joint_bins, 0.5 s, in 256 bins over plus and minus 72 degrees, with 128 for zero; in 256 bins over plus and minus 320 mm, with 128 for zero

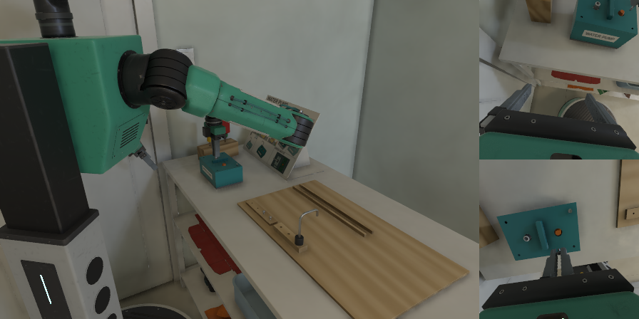R joints 48 49 -62 116 -116 97 -70, 485 -235 132, -2 0 -100, -78 -63 1, 8. L joints 14 23 -43 124 27 -84 3, 450 35 96, 33 -41 -85, -78 -63 0, 110. Torso joints 709. Base. Camera -644 -571 610, 90 19 -40, 20 -98 -3

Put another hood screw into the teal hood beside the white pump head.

138 104 123 102 124 130 126 0 128 128 128 128 128 128 128 255 128 128 128 128
